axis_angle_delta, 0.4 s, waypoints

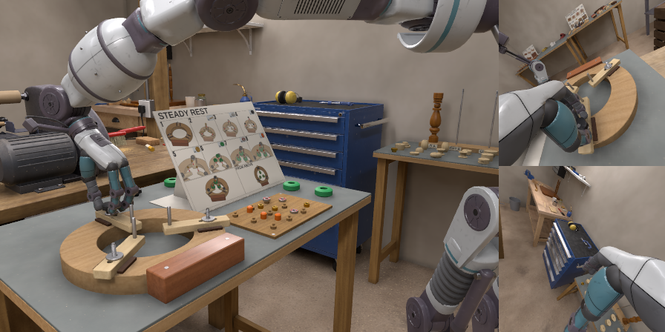R 598 54 573, 0 0 -100, 100 0 0, 119, tips 21 -14 152, 30 130 154, 6 130 155. L -37 939 78, 1 0 -100, 44 90 0, 27, tips 25 -34 152, 33 -79 154, 8 -84 154. Base. Camera -887 663 373, 97 -5 -24, -5 -100 0

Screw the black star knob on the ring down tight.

right position: 0.1 -0.1 0.0
left position: 0.3 -0.1 0.0; rotation: 0.03 0.01 -1.00 5.2; gripper: 1.2; thumb: -1.2 -2.2 -0.8; index: -0.1 0.8 -0.2; middle: 0.0 1.1 -0.4
base: 0.0 0.0 0.0
